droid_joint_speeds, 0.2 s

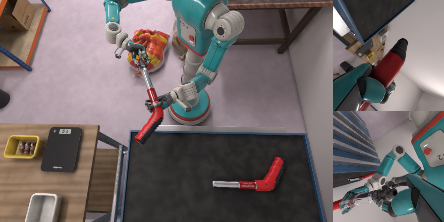R joints 85 48 -83 103 -26 47 -3, 338 12 1099, 43 90 0, -84 39 -38, 15, tips 10 17 82, 16 41 82, 4 42 83, -6 27 38, -14 27 34. L joints 19 2 12 116 47 -38 148, 434 173 1124, 64 -14 76, -72 23 65, 0, tips 9 -28 78, 11 -36 79, 2 -35 79, -8 -38 80, -20 -38 71. Torso joints 404. Camera 516 388 1685, -18 -28 -94, -73 68 -6

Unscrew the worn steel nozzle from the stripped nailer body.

[0.75, 0.13, -0.48, 0.63, -1.59, -0.53, 0.08, 1.00, 0.000, 0.000, 0.000, 0.000, 0.000, 0.000, 0.000, 0.000, 0.000, 0.000, 0.000, 0.000, 0.000, 0.000, 0.000, 0.00, 0.01, 0.00, -0.01, 0.02, 0.01, -0.01, 1.00, 0.000, 0.000, 0.000, 0.000, 0.000, 0.000, 0.000, 0.000, 0.000, 0.000, 0.000, 0.000, 0.000, 0.000, 0.000, 0.000]
